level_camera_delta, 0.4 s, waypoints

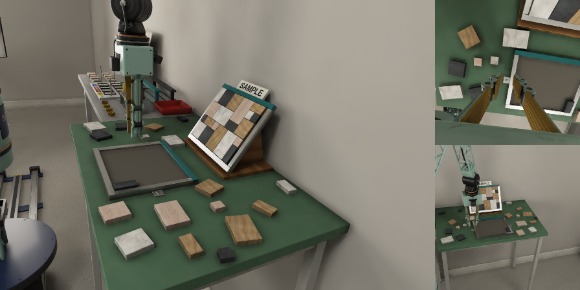R -226 320 859, 0 100 -2, 49 -2 -87, 34. Base. Camera 384, 3 38 92, 100 -8 0

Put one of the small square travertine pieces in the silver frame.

R482511608502499500500 B500500500
